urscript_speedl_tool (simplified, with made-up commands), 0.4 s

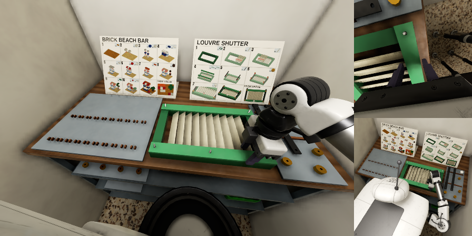R 229 360 190, 0 100 0, -10 -1 -99, 47. Base. Camera 1239, 0 72 70, 100 0 0

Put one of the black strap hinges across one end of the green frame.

speedl(in_tool([0.054, -0.061, -0.077, 0.00, -0.01, 0.67]), a=5)
rq_move(180)
set_base([0.000, 0.000, 0.000])
